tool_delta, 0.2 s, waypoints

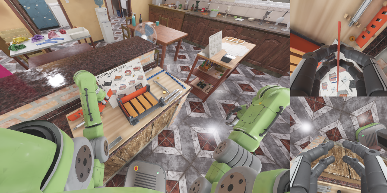R 522 555 247, 0 100 0, -49 0 -87, 16, tips 18 -16 147, 18 16 147, -18 16 147, -18 -16 147. L -289 538 394, -7 97 24, -93 -15 33, 0, tips 18 6 146, 18 -7 146, -18 -7 146, -18 6 146. Base. Camera 1667, 0 78 63, 100 0 0

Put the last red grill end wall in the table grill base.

R500500500500500501499i500500500m500500500r500500500 L431418489503502467500t500475485i500535475m500536475r500464474 B500500500
